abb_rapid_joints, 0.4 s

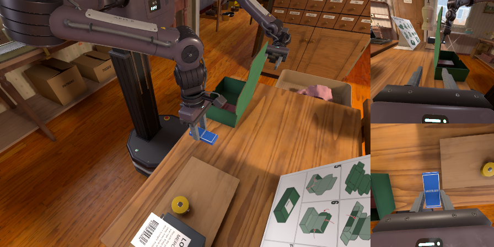R joints 100 62 -116 109 -65 -9 -43, 472 -292 864, 17 -1 -98, -2 -100 1, 39. L joints 66 47 -101 54 -8 79 -130, 569 208 887, -2 -98 -17, -100 1 0, 51. Torso joints 717. Base. Camera 655 -658 1324, -38 58 -72, 86 51 -4
T_ROB_R: MoveAbsJ [99.8,61.8,-116.4,109.3,-65.1,-9.1,-43.4], vmax, fine, tool0;
T_ROB_R: g_MoveTo 38.9;
T_ROB_L: MoveAbsJ [66.5,47.1,-100.9,53.9,-8.4,79.0,-129.7], vmax, fine, tool0;
T_ROB_L: g_MoveTo 50.5;
Set_torso [716.7];
Set_base [0.0,0.0,0.0];

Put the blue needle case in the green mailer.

T_ROB_R: MoveAbsJ [99.0,50.1,-113.2,117.8,-69.1,-11.7,-23.3], vmax, fine, tool0;
T_ROB_R: g_MoveTo 34.1;
T_ROB_L: MoveAbsJ [66.5,47.0,-100.9,53.8,-8.4,79.1,-129.7], vmax, fine, tool0;
Set_base [0.1,0.0,0.0];
